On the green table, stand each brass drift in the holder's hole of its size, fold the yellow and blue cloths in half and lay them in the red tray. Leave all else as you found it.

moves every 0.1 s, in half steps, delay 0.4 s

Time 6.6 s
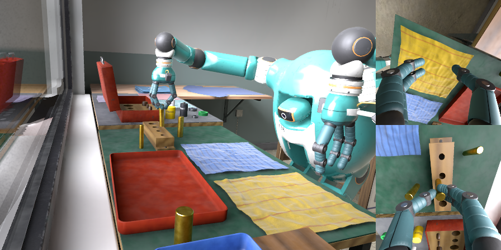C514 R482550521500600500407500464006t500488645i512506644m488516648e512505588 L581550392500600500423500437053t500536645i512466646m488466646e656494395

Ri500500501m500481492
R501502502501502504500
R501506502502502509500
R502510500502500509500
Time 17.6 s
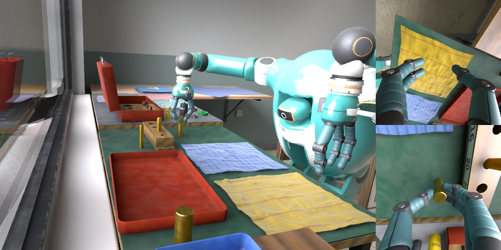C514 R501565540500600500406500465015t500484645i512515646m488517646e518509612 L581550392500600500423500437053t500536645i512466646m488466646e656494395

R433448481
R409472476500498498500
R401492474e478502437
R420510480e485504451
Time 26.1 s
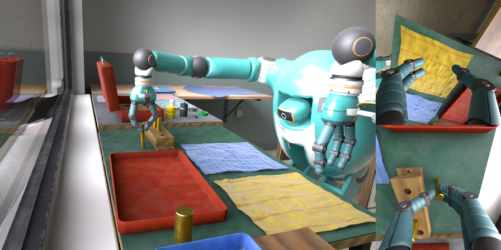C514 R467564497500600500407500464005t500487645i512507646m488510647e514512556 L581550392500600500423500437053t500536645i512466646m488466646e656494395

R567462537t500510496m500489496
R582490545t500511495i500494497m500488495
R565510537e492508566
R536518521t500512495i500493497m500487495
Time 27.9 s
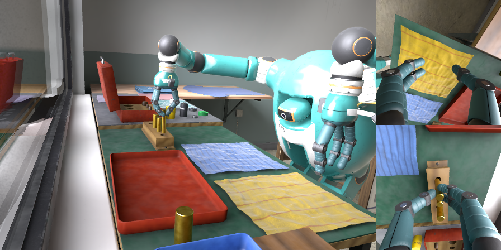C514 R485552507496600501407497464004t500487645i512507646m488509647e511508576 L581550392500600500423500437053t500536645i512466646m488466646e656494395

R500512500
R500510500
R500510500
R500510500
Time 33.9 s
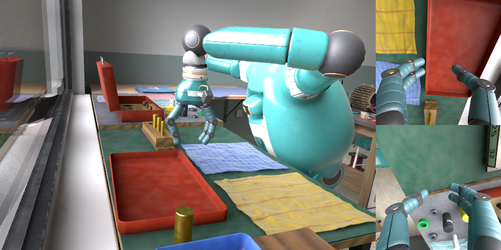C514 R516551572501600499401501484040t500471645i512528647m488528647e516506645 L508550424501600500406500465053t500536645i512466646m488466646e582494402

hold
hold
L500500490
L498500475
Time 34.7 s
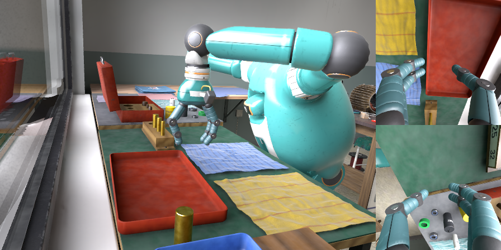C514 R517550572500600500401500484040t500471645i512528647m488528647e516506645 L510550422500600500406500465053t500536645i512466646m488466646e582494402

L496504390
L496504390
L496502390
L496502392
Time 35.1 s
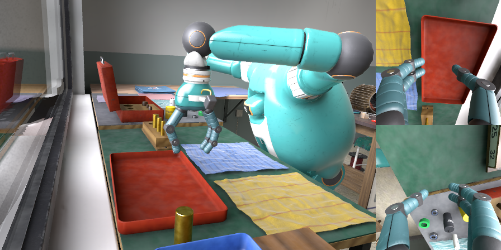C514 R517550572500600500401500484040t500471645i512528647m488528647e516506645 L509550406500600501406500465053t500536645i512466646m488466646e584494402

L495502394
L494504400
L496512423
L498520450
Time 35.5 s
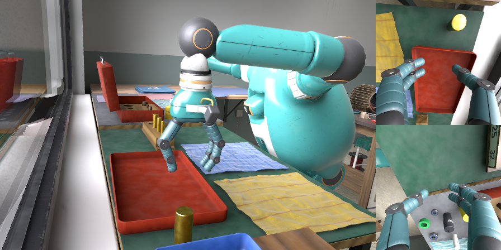C514 R517550572500600500401500484040t500471645i512528647m488528647e516506645 L508551382500600501406501465053t500536645i512466646m488466646e581497402

L498516475
L498508491
hold
hold
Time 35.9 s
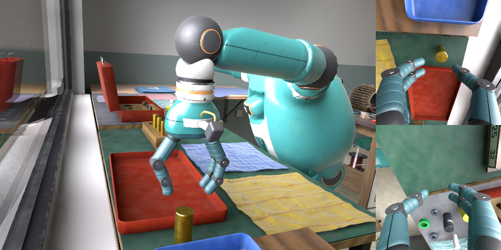C514 R517550572500600500401500484040t500471645i512528647m488528647e516506645 L508553363500600501406501465053t500536645i512466646m488466646e570501405

hold
L498510500t500498500i500502500m500502500
L496520499500498500500t500495500i500505500m500505500
L494536501
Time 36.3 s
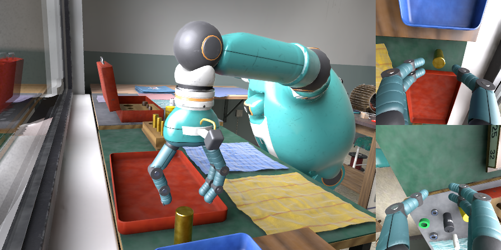C514 R517550572500600500401500484040t500471645i512528647m488528647e516506645 L507555361500600500406500465053t500536645i512466646m488466646e567503406

L496544499t500495500i500505500m500505500
L498538500t500495500i500505500m500505500
L500526500t500495500i500505500m500505500
L500514500t500495500i500505500m500505500
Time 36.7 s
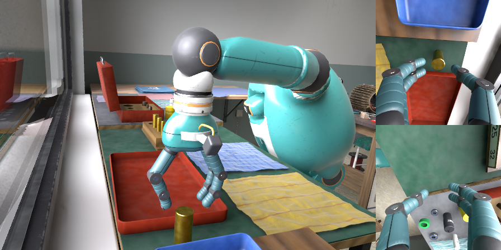C514 R517550572500600500401500484040t500471645i512528647m488528647e516506645 L507557361500600500407500464048t500533645i512468647m488468647e566504406

Lt500495500i500505500m500505500
Lt500495500i500505500m500505500
Lt500495500i500505500m500505500
Lt500495500i500505500m500501500
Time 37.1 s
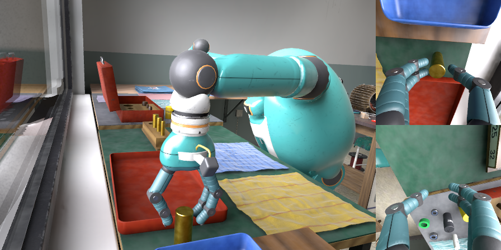C514 R517550572500600500401500484040t500471645i512528647m488528647e516506645 L507565361500600500407500464037t500527645i512474646m488474646e566507405

Lt500495500i500505500m500499500
Lt500501500i500505500
Lt500492497i500506498m500508498
Lt500485494i500511496m500513496
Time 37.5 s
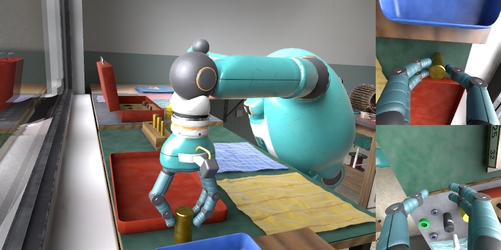C514 R517550572500600500401500484040t500471645i512528647m488528647e516506645 L507565361500600500407500464026t500522645i512479646m488478647e567507405

Li500510496
Lt500484494i500511496m500512496
hold
L500496500
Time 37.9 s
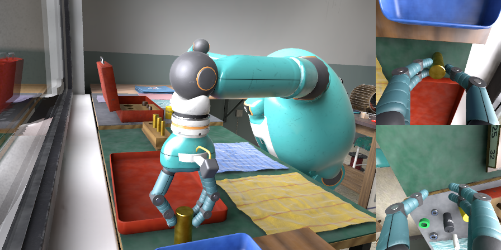C514 R517550572500600500401500484040t500471645i512528647m488528647e516506645 L507565361500600500407500464024t500520645i512481647m488478647e567507405

L500488500m500513496
L500474502t500483493i500512495m500514496
L500446502t500481492i500514495m500516495
L502420500t500479490i500516494m500517494
L502404500
L501402506m500518494
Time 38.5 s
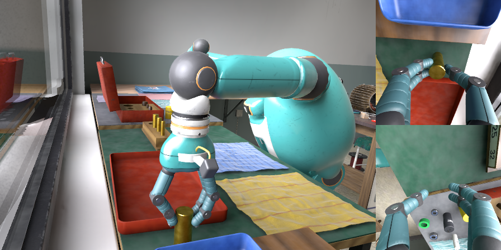C514 R517550571500600500401500484040t500471645i512528647m488528647e516506645 L506565361500600500407501464022t500519645i512482646m488478646e566507405

L494414532
L490434559e528466495
L483462584
L481486602
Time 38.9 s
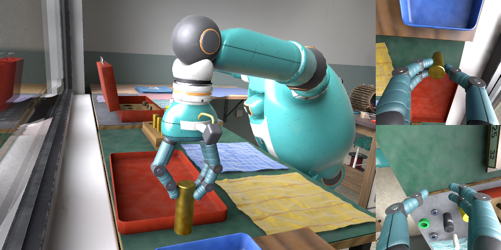C514 R517550571500600500401500484040t500471645i512528647m488528647e516506645 L506550360500600500407500464021t500519645i512482646m488479647e564501407

L477498612
L477498610
L477496610
L477496610
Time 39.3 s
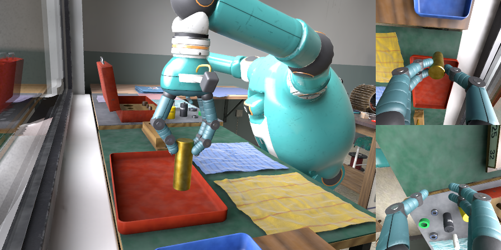C514 R517550571500600500401500484040t500471645i512528647m488528647e516505645 L504536371500600499407500464021t500518645i512482646m488478647e569494406

L477496610
L477498610e477494511
L477498610
L477496610
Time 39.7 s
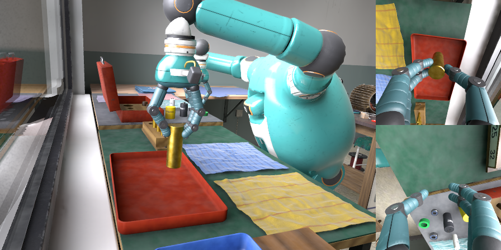C514 R517550571500600500401500484040t500471645i512528647m488528647e516506645 L499536395500600499407500464021t500518645i512482646m488478647e572494405

L477496610
L477498610
L478496608
L478496608
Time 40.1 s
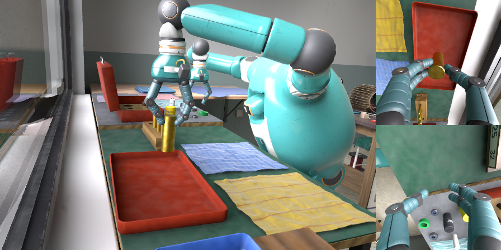C514 R517551571500600500401500484040t500471645i512528647m488528647e516506645 L495537419500600499407500464021t500518645i512482646m488478647e567494407

L478496608
L478496608e443494546
L478496608e442492552
L478498608e442494558
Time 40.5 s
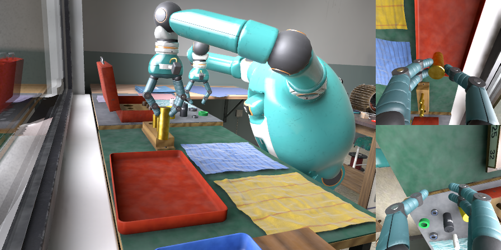C514 R517550571500600500401500484040t500471645i512528647m488528647e516506645 L490537442500600499407500464021t500518645i512482646m488478647e557494412

L477498610
L477498610
L479496610
L480496608
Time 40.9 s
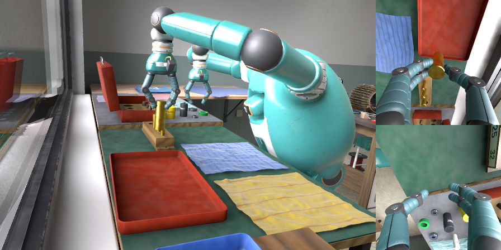C514 R517550571500600500401500484040t500471645i512528647m488528647e516506645 L485536466500600499407500464021t500518645i512482646m488478647e544494422

L478496608
L478496608
L478498608
L480498608
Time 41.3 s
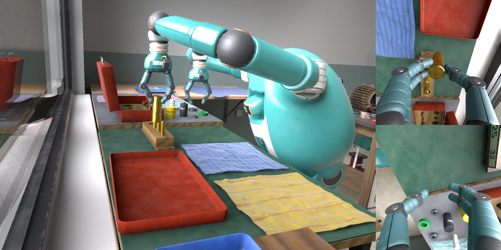C514 R517550572500600500401500484040t500471645i512528647m488528647e516506645 L480537489500600499407499464021t500518645i512482646m488478647e532493437

L480496608502500500500
L480496608
L478498606
L480506600500502500500
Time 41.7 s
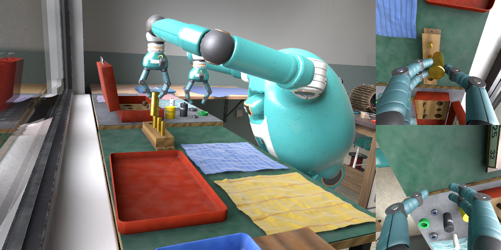C514 R517550571500600500401500484040t500471645i512528647m488528647e516506645 L475537513500600499407499464021t500518645i512482646m488478647e523493457

L485534570t500480492m500519493
L491560535
L496564507
L498550500
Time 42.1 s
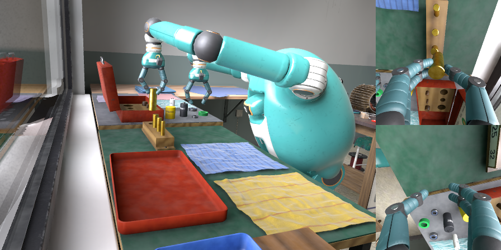C514 R517550572500600500401500484040t500471645i512528647m488528647e516506645 L471537536500600500407500464021t500518645i512482646m488478647e519492481

L500526498
L502508500
L500498500
L500496500500498500500
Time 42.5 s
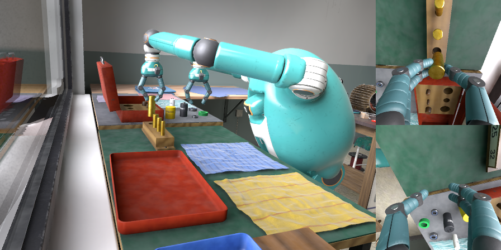C514 R517551572500600500401500484040t500471645i512528647m488528647e516506645 L469548547500600499406500465021t500518645i512482646m488478647e519498492

hold
L500496500
L500496498
L503498497502500500500
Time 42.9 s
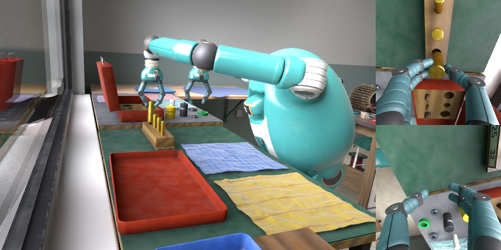C514 R517550572500600500401500484040t500471645i512528647m488528647e516506645 L469552547500600500406500465021t500518645i512482646m488478647e519500491

L508500494504502501500
L508500492506502499500
L508500492
L505502495
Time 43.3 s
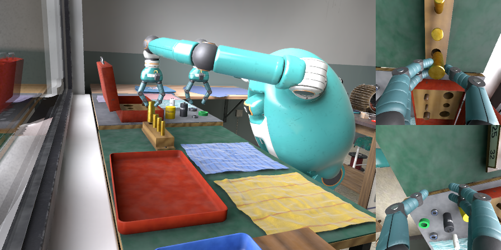C514 R517550572500600500401500484040t500471645i512528647m488528647e516506645 L468552546500600500407500464021t500518645i512482646m488478647e519500491

L502506500
L500508500
L500508500
L502508500
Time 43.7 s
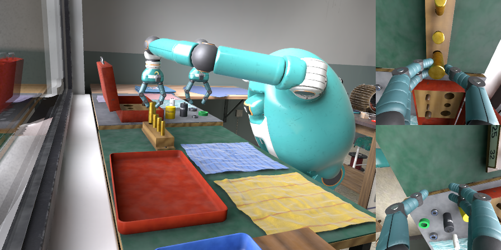C514 R517550571500600500401500484040t500471645i512528647m488528647e516506645 L470553545500600503406501465021t500518645i512482646m488478647e518501486

L502508500
L500508500
L500508500
L500508500
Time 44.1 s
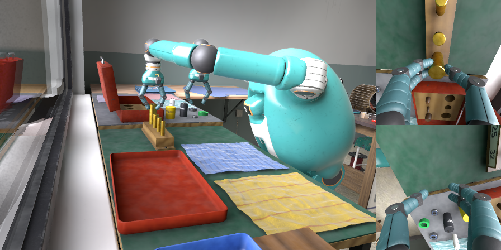C514 R517550572500600500401500484040t500471645i512528647m488528647e516506645 L470555545500600503406501465021t500518645i512482646m488478647e518502486

L500508500
L500508498
L500508498
L500508500
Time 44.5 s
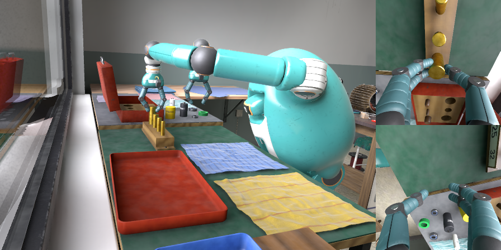C514 R517550572500600500401500484040t500471645i512528647m488528647e516506645 L470558545500600503406501465021t500518645i512482646m488478647e518503485

L500508500
L500508500
L500508500
L502504500
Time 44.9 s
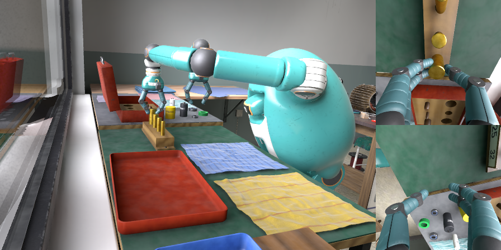C514 R517550572500600500401500484040t500471645i512528647m488528647e516506645 L470560545500600503406501465021t500518645i512482646m488478647e518505485

hold
hold
Lt500481492i500515494m500518493
L500500500t500491497i500507498m500509497
